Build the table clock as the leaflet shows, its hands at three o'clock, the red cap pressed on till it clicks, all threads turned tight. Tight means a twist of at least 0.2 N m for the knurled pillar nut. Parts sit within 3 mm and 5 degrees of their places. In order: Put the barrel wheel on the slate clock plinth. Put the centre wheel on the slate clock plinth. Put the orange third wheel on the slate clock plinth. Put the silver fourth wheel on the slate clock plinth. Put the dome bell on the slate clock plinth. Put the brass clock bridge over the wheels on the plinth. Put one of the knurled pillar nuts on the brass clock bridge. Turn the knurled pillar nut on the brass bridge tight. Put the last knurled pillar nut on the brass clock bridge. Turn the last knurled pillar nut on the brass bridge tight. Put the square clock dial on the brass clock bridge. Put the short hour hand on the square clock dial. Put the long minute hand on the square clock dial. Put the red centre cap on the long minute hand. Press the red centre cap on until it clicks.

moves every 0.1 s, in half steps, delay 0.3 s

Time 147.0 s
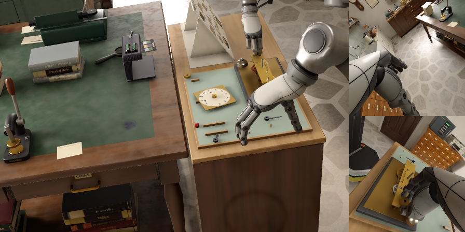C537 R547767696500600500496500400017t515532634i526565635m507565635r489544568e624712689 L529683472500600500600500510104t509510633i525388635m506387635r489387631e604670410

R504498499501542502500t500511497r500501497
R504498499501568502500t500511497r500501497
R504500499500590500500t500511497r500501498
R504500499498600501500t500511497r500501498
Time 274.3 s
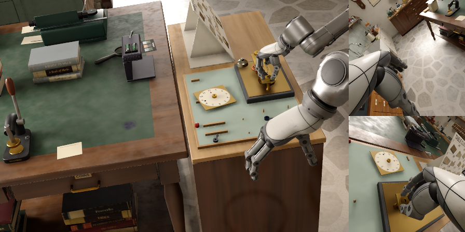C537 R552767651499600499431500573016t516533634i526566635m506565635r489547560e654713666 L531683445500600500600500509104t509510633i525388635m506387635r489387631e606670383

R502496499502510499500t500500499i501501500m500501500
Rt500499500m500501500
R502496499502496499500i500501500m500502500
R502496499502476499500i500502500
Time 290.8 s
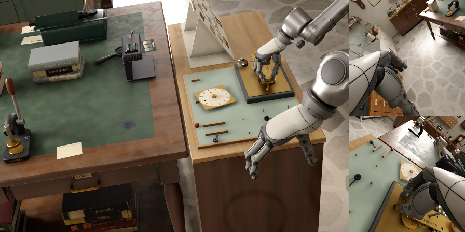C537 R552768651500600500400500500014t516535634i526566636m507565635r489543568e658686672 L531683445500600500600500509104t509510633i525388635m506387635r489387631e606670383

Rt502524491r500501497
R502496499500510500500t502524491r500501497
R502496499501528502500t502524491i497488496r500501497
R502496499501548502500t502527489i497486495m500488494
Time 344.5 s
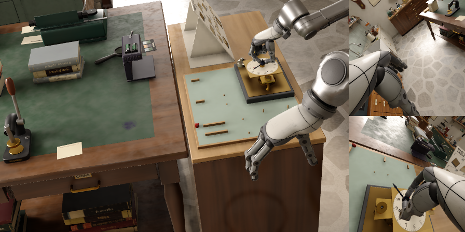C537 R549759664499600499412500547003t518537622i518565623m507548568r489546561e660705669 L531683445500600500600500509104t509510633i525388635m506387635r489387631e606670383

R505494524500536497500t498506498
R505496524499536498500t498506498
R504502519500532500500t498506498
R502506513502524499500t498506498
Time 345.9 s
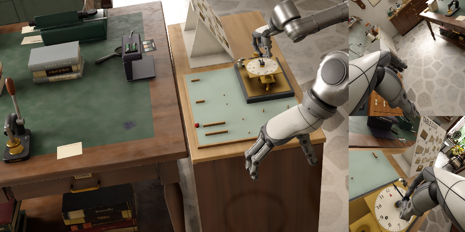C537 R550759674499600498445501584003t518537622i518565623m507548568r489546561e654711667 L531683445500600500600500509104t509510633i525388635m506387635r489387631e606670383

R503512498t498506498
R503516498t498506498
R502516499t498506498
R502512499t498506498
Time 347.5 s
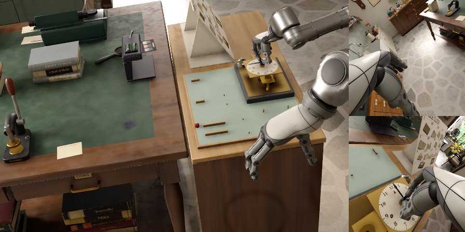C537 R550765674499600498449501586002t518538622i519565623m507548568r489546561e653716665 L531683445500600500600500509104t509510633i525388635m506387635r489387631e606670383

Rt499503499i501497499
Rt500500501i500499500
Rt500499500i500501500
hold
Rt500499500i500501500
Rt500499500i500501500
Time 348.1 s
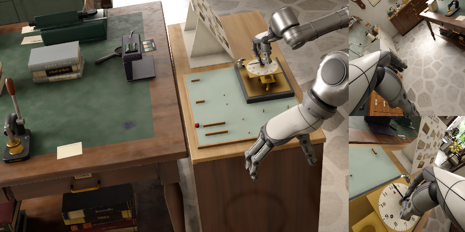C537 R550765674499600498449501586004t517537622i518566624m507548568r489546561e653716665 L531683445500600500600500509104t509510633i525388635m506387635r489387631e606670383

Rt499494500i499505500m500500501r500500501
Rt499492500i499507500m500499506r500498505
Rt499494500i499504500r500497507
Rt500498500m500500507r500498507
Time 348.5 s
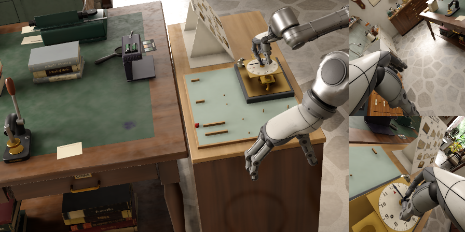C537 R550766674499600498449501586007t517535622i518568624m507548568r489546561e653716665 L531683445500600500600500509104t509510633i525388635m506387635r489387631e606670383

Rm500500506r500500505
Rm500500505r500500503
Rm500500503r500500502
hold
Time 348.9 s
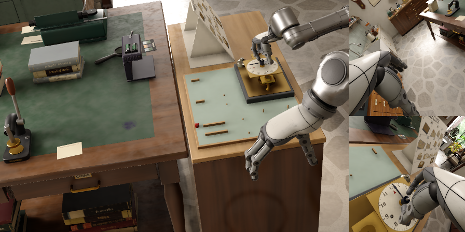C537 R550766674499600498449501586014t516529622i518572624m507547576r489543569e653716665 L531683445500600500600500509104t509510633i525388635m506387635r489387631e606670383

Rm500500501
R503490498
R503480498
R502476499
R502476499
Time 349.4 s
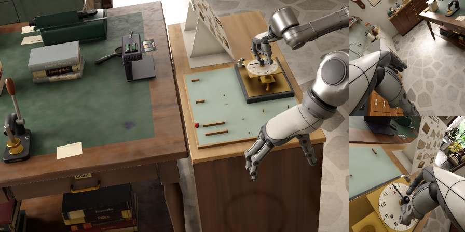C537 R550766674499600498449501586014t516529622i518572624m507547580r489543571e653716665 L531683445500600500600500509104t509510633i525388635m506387635r489387631e606670383

R502482499
R502490499
hold
hold
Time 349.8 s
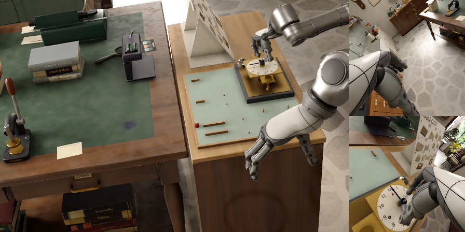C537 R550761674499600498449501586014t516529622i518572624m507547580r489543571e652714666 L531683445500600500600500509104t509510633i525388635m506387635r489387631e606670383

R503498498
hold
hold
R503496498
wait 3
Rt500499501i500501502
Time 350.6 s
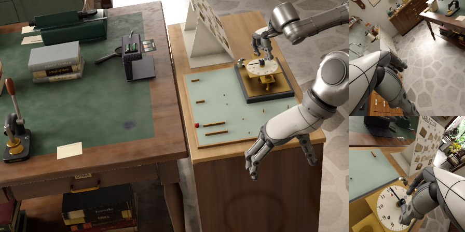C537 R550761674499600498449501586014t516529622i518572624m507547580r489543571e653714666 L531683445500600500600500509104t509510633i525388635m506387635r489387631e606670383

Rt498493507i498510508
Rt495479512i498524512
Rt494468510i499530509
Rt495471503i501524502
Ri501515498
Rt499491498
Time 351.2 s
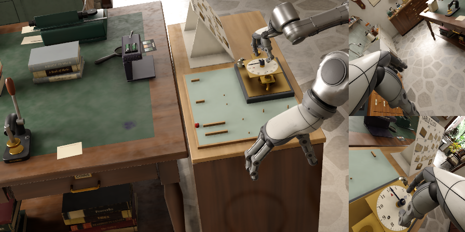C537 R550761674499600498449501586047t512509635i515598637m507547580r489543571e653714666 L531683445500600500600500509104t509510633i525388635m506387635r489387631e606670383

hold
hold
hold
hold
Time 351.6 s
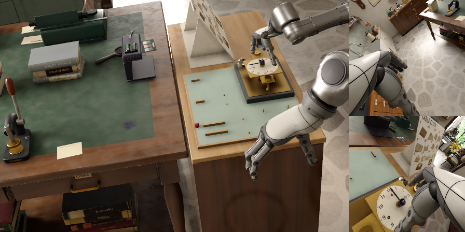C537 R550761674499600498449501586074t509490633i516612634m507547580r489543571e653714666 L531683445500600500600500509104t509510633i525388635m506387635r489387631e606670383

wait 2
R492490489t501506501i500492501
R482482479t501510501i500488501e473494500
R474482472500498500500t502512501i500487501
R470486470t502511500i500490500
R465496463t502510500i500490500
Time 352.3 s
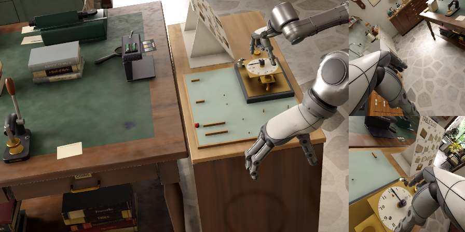C537 R548759671499600498449501586064t510495634i516604635m507547580r489543571e650713666 L531683445500600500600500509104t509510633i525388635m506387635r489387631e606670383

R459504458500498500500t502510500i500490500
R457508455t502510500i500489500
R457512455t502510500i500489500
R457514455501498502500t502510500i500489500
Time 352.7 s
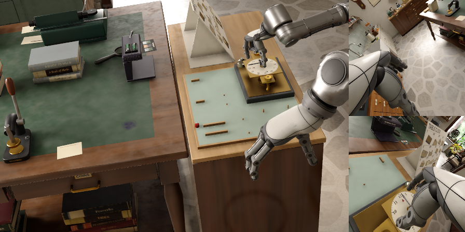C537 R539759664500600498447501585044t512509634i516591635m507547580r489543571e641716664 L531683445500600500600500509104t509510633i525388635m506387635r489387631e606670383

R455512456t501508500i500489500
R458512457500498500500t501507500i500495500
R458514457500498500500t501507500i500495500
R457514455t500501499i501495499
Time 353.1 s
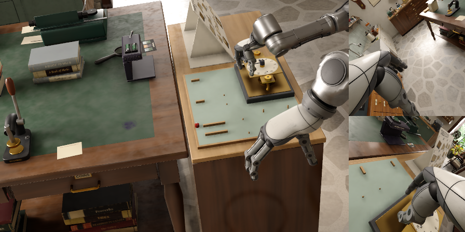C537 R529762654500600499447501585024t514521634i516577635m507547580r489543571e629721658 L531683445500600500600500509104t509510633i525388635m506387635r489387631e606670383

R457512455501498502500t501514496i503481495m500500498r500500498
R458512457t500501500i500499500m499500500r500500501e451510467
R458512457t500501501r500500501
R456512458t499500501i499502501m500500501r500500501
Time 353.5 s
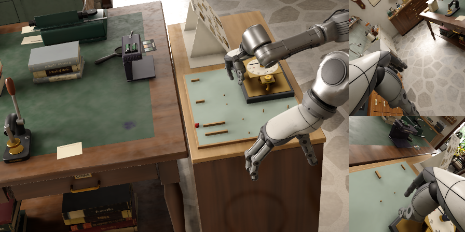C537 R519765645500600499446501584013t515528633i518567634m507547579r489544570e618726650 L531683445500600500600500509104t509510633i525388635m506387635r489387631e606670383

R456512458501498502500t501517496i502484495m500500498r500500497
R458512457t500500501i499503501m500500501r499500500
R457514455500498500500m500500501r500500501
R455514456i498512503
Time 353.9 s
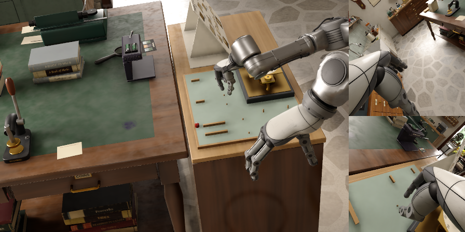C537 R509769635500600500445500583004t516534633i518563633m507547579r489544570e608728642 L531683445500600500600500509104t509510633i525388635m506387635r489387631e606670383

R458512457501498502500
R459512458t500499500
R459512458501498502500
R461512461
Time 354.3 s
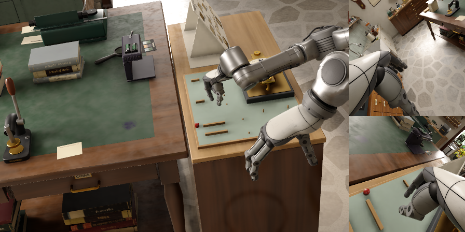C537 R499772626501600500444501583013t515530635i516571636m507547580r489543571e598730633 L531683445500600500600500509104t509510633i525388635m506387635r489387631e606670383

R468510467
R473508470500498503500e471492467
R477506475
R488502487
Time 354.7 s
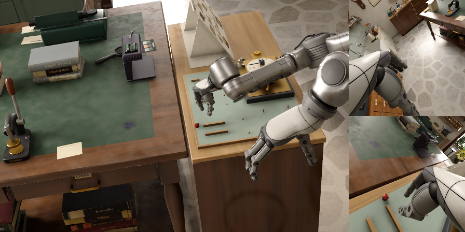C537 R490775617501600500443500582013t515530634i516571636m507547580r489544571e590730623 L531683445500600500600500509104t509510633i525388635m506387635r489387631e607670383

hold
hold
hold
hold
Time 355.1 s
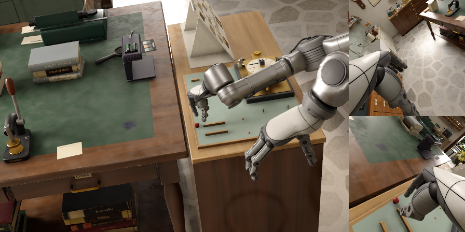C537 R486777614500600500442500582013t515530634i516571636m507547580r489544571e587729619 L531683445500600500600500509104t509510633i525388635m506387635r489387631e607670383

hold
R501498502
hold
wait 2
R493508500
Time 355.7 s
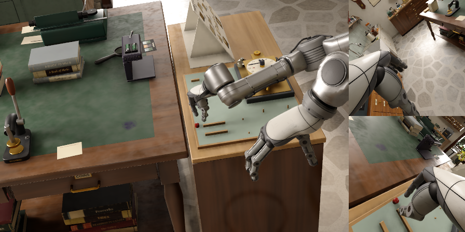C537 R486777614500600500442500582013t515530634i516571636m507547580r489544571e588729620 L531683445500600500600500509104t509510633i525388635m506387635r489387631e607670383

R486518501
R486522498
R493524498502500499500
R497522500
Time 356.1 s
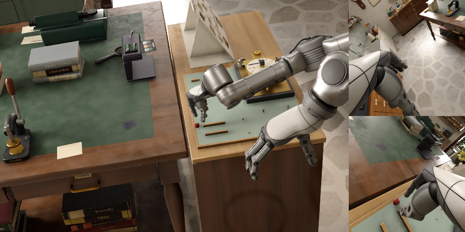C537 R484779614500600500442500582013t515530634i516571636m507547580r489544571e586729618 L531683445500600500600500509104t509510633i525388635m506387635r489387631e607670383

R502518499
hold
R503500500
hold
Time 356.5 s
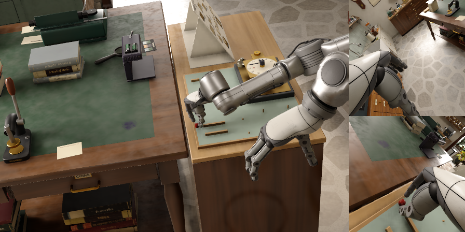C537 R483784614501600501442500582013t515530634i516571636m507547580r489544571e585730614 L531683445500600500600500509104t509510633i525388635m506387635r489387631e607670383

Rt500503500i500497500
Rt501506500i500494500
R503498500
Rt501505500i501494500
Rt501505500i501494500
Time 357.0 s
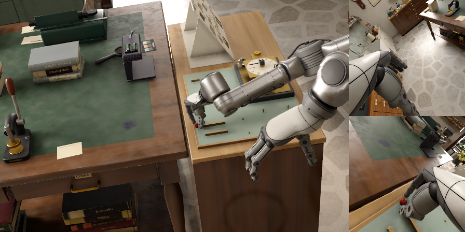C537 R483785614500600501442500582009t516532634i516569636m507547580r489544571e585730614 L531683445500600500600500509104t509510633i525388635m506387635r489387631e607670383

Rt500501499i500498499
Rt501505498i501494498m500500499r500500499
Rt501510497i502490497m500500496r500500497
Rt501512496i502489496
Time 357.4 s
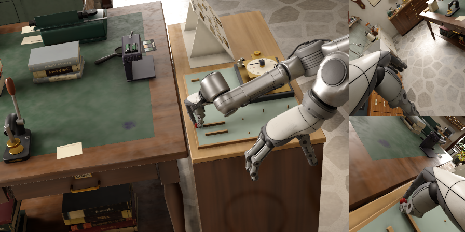C537 R483785614500600501442500582004t516535635i517565636m507547580r489544571e585730614 L531683445500600500600500509104t509510633i525388635m506387635r489387631e607670383

Rt501512496m500500497r500500497
Rt501512497i501488496m500500497r500500497
Rt501512497m500500497r500500497
Rt501512497m500500497r500500497
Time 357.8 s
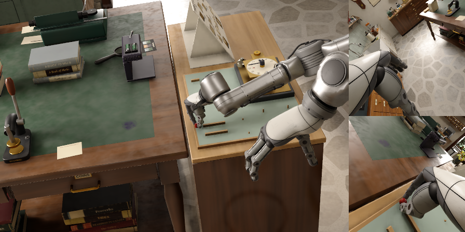C537 R483785614500600501442500582002t516536634i517563635m507547576r489544568e585730614 L531683445500600500600500509104t509510633i525388635m506387635r489387631e607670383

R503496500t501512496m500500497r500501497
R503486500t501510497i502490497m500500497r500501497
R504476502t501507498i501494498m500500497r500501497
R518462514t501505499r500501499
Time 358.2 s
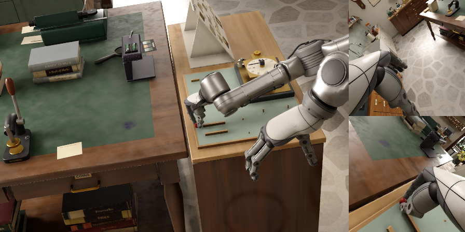C537 R483785614500600501442500582003t516536634i517563636m507548573r489544564e585730614 L531683445500600500600500509104t509510633i525388635m506387635r489387631e607670383

R538454531i501494498m500500499
R557458550t501506498m500500501r500500501
R571464562t501508498i501493498e554494577
R577468567t501509498i501492498m500501500
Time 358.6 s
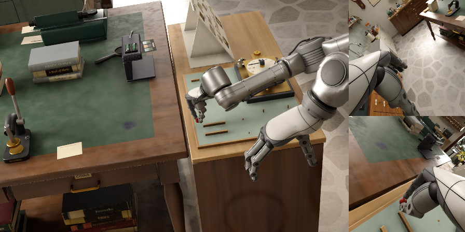C537 R487777617500600501442499582003t516536634i517564636m507548570r489545562e589729621 L531683445500600500600500509104t509510633i525388635m506387635r489387631e607670383

R578470569t501510497i501490497m500501498r500501499
R577470570t501511497i501489496
R577470567t502512497i502488496m500500498r500501498
R577470567t501512497
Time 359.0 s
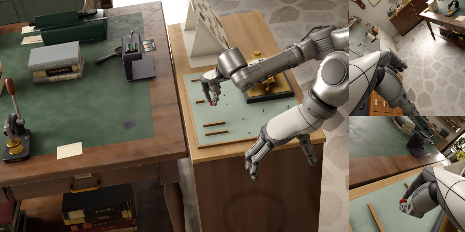C537 R502770632499600501442499582003t516537634i517564636m507549570r489545562e603728638 L531683445500600500600500509104t509510633i525388635m506387635r489387631e607670383

R578470569t502512496e571468559
R578470569t502512496e573462558
R577470567
R577470567
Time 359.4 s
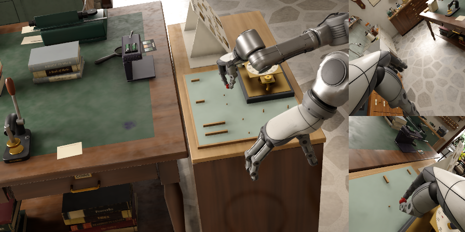C537 R519764647500600501442499582003t516537634i517564636m507549568r489546561e620723652 L531683445500600500600500509104t509510633i525388635m506387635r489387631e607670383

R577468567
R577472567
R574476562
R561488552
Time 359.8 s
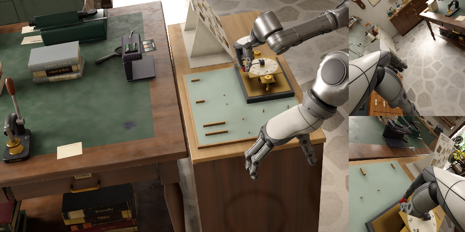C537 R536758662500600500442499582003t516537634i517564636m507549568r489546561e638715663 L531683445500600500600500509104t509510633i525388635m506387635r489387631e606670383

R545502537
R523504518e516486505
R508500504e501492502
Rt501510498i501490497
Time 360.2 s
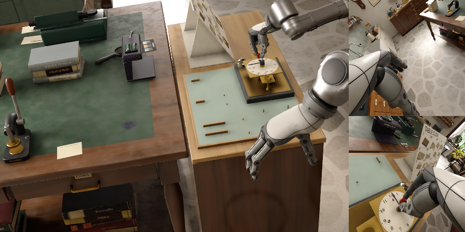C537 R549755673500600500442500582003t516537634i517564636m507549568r489546561e652708668 L531683445500600500600500509104t509510633i525388635m506387635r489387631e606670383

Rt501506498i500493498
Rt501505499i500494499m500500501r500500501
Ri501494498m500499503r500499502
R503498498r500499503
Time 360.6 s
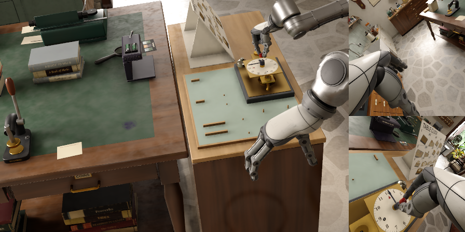C537 R549756674500600500442500582003t516537634i517564636m507549568r489546561e653707668 L531683445500600500600500509104t509510633i525388635m506387635r489387631e606670383

hold
hold
hold
R503502498
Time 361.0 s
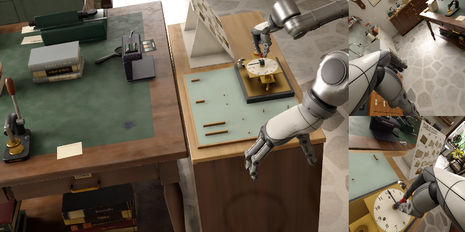C537 R550756674500600500442500582003t516536635i517564636m507548571r489545563e653707668 L531683445500600500600500509104t509510633i525388635m506387635r489387631e606670383

R503506498
R503510498
R503510498
R502510499
R502508499
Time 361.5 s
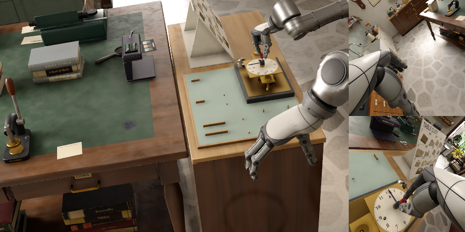C537 R550757674500600501442500582003t516536635i517564636m507548571r489545564e653708668 L531683445500600500600500509104t509510633i525388635m506387635r489387631e606670383

R502504496
hold
R502496499
R502496499
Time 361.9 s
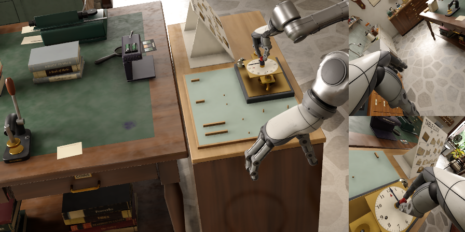C537 R550760674500600500443500582003t516536635i517564636m507548571r489545564e653710667 L531683445500600500600500509104t509510633i525388635m506387635r489387631e606670383

hold
hold
Rt501503499i500497499
Rt500499500i500499500
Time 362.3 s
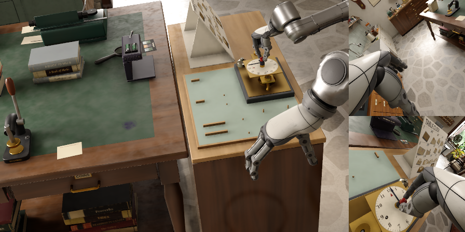C537 R550760674500600500443500582003t516536635i517564636m507548571r489545564e653710667 L531683445500600500600500509104t509510633i525388635m506387635r489387631e606670383

Ri500501500
hold
Rt500499500i500501500
Ri500501500
